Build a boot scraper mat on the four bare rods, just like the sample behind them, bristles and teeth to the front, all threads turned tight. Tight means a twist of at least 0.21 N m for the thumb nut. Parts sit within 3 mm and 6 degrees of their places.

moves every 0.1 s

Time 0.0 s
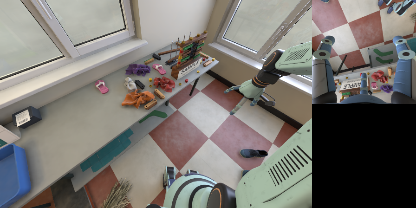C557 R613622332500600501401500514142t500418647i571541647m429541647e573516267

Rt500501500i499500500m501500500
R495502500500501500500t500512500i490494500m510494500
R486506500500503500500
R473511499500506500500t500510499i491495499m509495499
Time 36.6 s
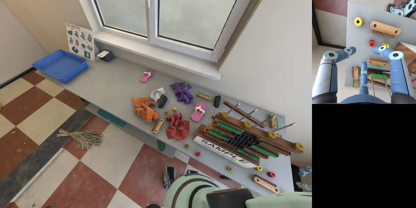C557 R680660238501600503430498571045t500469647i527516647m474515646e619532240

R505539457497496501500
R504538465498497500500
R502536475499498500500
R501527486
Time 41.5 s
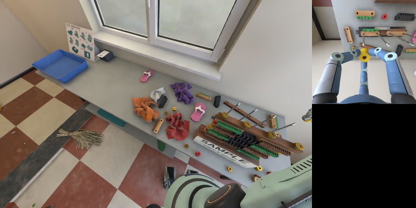C557 R684615304499600502447498585023t500482647i518511647m482510646e609533264

R502519500
R501521500
R500519500499500501500
R500513500
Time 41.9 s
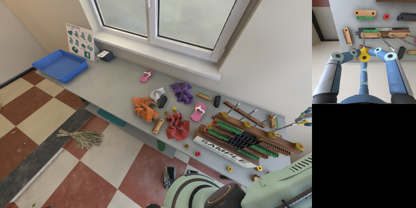C557 R685624304498600501447498585023t500482647i518511647m482510646e612536265

R500509500500500500500t500506498m509496496
R500507500
R500508500
R500510500
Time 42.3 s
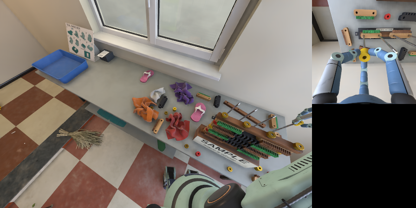C557 R685627304498600501447498585023t500482647i518510647m482510646e612537265

R500512500501500500500
R501513500505500502500
R501513499509500505500
R501514498512500507500
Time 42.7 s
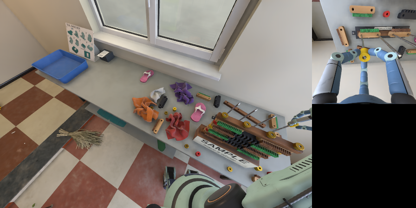C557 R685633304494599510448488584023t500482647i518510647m482510646e615539264

R501514498513500508500
R501513499512500507500
R501513499512500507500
R501514499513500507500
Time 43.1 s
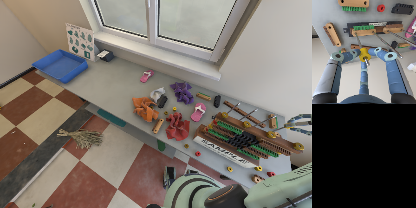C557 R685638304483594528450467580023t500482647i518510647m483511646e620542260

R501514499513500507500
R501514499512500507500i490495495m507494496
R500517499511500507500
R500528500507500505500
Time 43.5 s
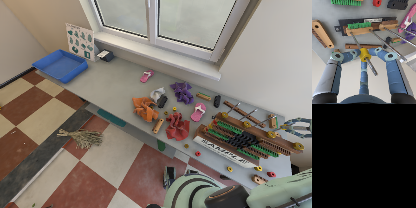C557 R685645304474587543454450573024t500482646i518511647m482511646e627549257

R500538501
R499543502
R499543502
R499543502
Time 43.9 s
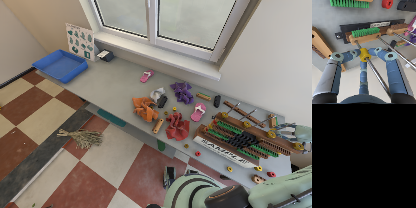C557 R685663304473586543454449573024t500482647i519511647m481510646e632559258

R499542502i490495495m509497496
R499529501
R499514501
hold
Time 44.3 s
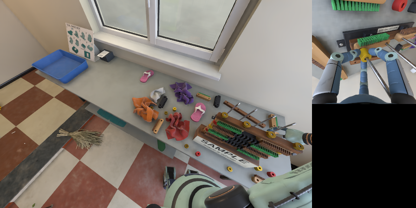C557 R685673304473586544454449573024t500483646i519511647m482510646e635566259

R499502502t500504498i492497496m507497497
Rt500501500i497499499m502499499
Rt500498500i501500500m499500500
Rt500496501i503501500m497501500
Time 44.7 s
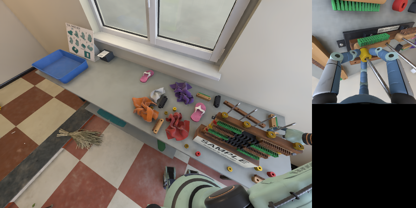C557 R685673304473586544454449573026t500482646i520511647m480511646e635566259

Rt500494501i504502500m496502500
Rt500486501i508505500m492505500
Rt500484501i505503500m495504500
Rt500483501m497502500
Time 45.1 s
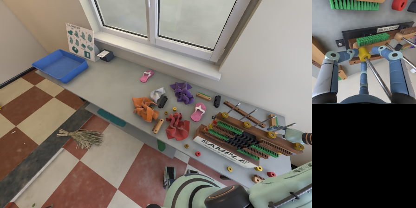C557 R685673304473586544454449573038t500478644i526515647m474514646e635566259

Rt500484502
Rt500498501i499500500
Rt500505500
Rt500506500
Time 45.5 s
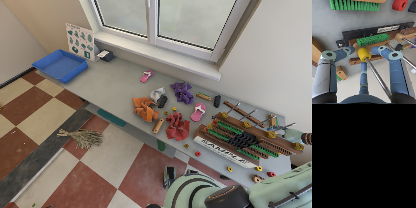C557 R685674304473586544455449573045t500468646i526515647m474515646e635567259

hold
hold
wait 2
R500494500
R500485500
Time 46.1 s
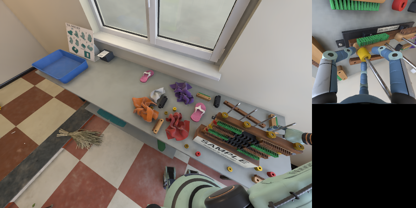C557 R685672304473586544455449573044t500469646i526515647m474515646e635566259

R500468500
R499452500
R499441499
R500438499
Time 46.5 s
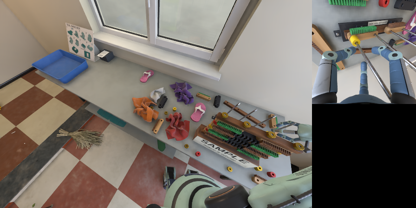C557 R685653304474586544454449573044t500469646i526515647m474515646e630554257

R500437500
R498438500t500503500i498499499m503499500
R487444495i495497498m504498499
R475454489498502501500i498499500m502499500
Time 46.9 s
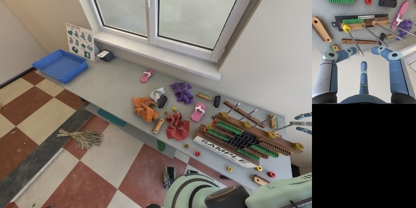C557 R683627303474586544454449573040t500472646i524514646m476514646e621540254

R463474489489509500500t500502499i497498499m503498499
R457495492480517499500t500499501i501501501m499501501
R459510497476522498500t500503499i497498499m503498499
R464518500475524496500t500506498i493496497m507496497
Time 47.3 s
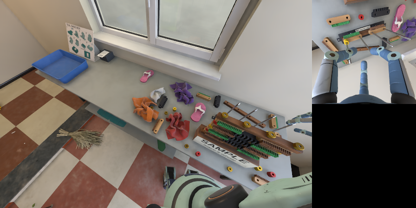C557 R666622299484595527473470591037t500473646i522513646m477513646e603524255

R468524502476524494500t500501500i501500500m500500501
R470527503477525492500t500498501
R470532503479525490500i505503502
R470537504482522490500m498501500
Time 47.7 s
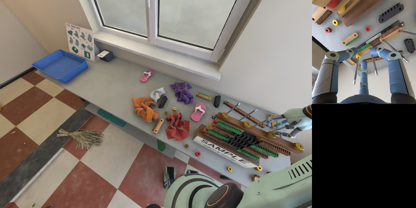C557 R653634299499600497509504600036t500474646i522513646m478513647e593522263

R474546504488514493500
R479555504494507496500
R487560503
R494559503
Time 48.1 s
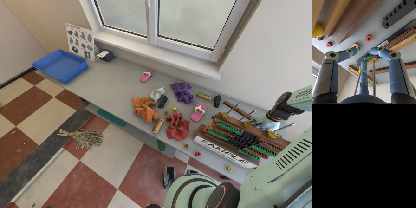C557 R644657301505599485523514596037t500473646i523514646m477513646e596530274

R497555503
R499547502
R500532501
R500519500
